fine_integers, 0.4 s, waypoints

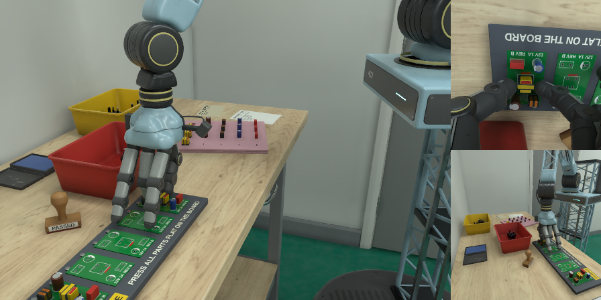R 651 250 43, 1 3 -100, 30 95 3, 24, tips 0 -25 176, 30 100 174, 0 23 178, -30 107 171. Camera 507 962 431, 2 -92 -39, -100 -2 0
65105,25014,4262,4785,31012,541,2443,0,-2520,17569,3034,10005,17353,0,2253,17787,-3034,10749,17060

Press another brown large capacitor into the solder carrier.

65013,24564,7119,4851,30996,544,2512,0,-2528,17580,3034,12339,15802,0,2262,17795,-3034,12409,15722
